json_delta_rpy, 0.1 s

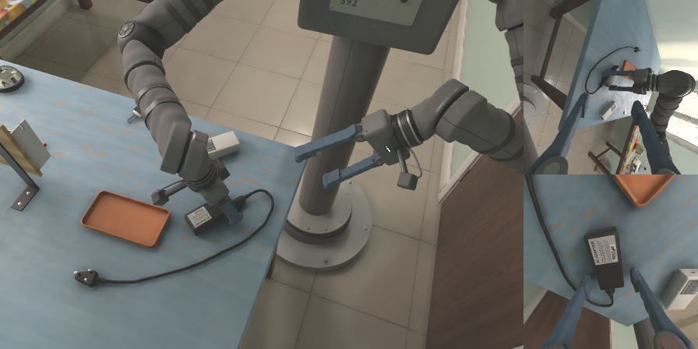R 489 -206 28, -21 16 -97, -61 -79 0, 76. L 443 -25 191, 22 -73 -64, 11 -64 76, 85. Camera 883 -18 795, -54 -14 -83, -29 96 3

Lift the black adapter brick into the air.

{"right": {"grip": 0.29}}
